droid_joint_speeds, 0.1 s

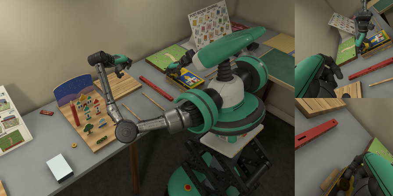R joints 115 51 -99 129 58 -72 72, 492 -78 31, -1 -1 -100, 97 23 -1, 15, tips 17 25 107, 17 66 109, 7 45 63, -10 42 56, -22 42 51. L joints 80 64 -20 94 121 -99 -37, 481 287 261, 6 -26 -96, -23 94 -26, 17, tips 17 -24 106, 17 -69 108, 7 -43 74, -10 -40 66, -21 -39 59. Torso joints 127. Base. Camera -327 832 992, 56 -47 -68, -65 -76 0

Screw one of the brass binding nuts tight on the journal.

[0.15, 0.22, -0.24, -0.36, 1.19, 1.04, -2.50, 0.78, 0.000, 0.000, 0.000, 0.000, 0.000, 0.000, 0.000, -0.005, 0.025, 0.000, -0.005, 0.011, 0.005, -0.015, 0.016, -0.06, 0.02, 0.00, 0.02, 0.00, 0.03, -0.02, 0.82, 0.000, 0.000, 0.000, 0.000, 0.000, 0.000, 0.000, 0.000, 0.000, 0.000, 0.000, 0.000, 0.000, 0.000, 0.000, 0.010, 0.000, 0.000, 0.00]
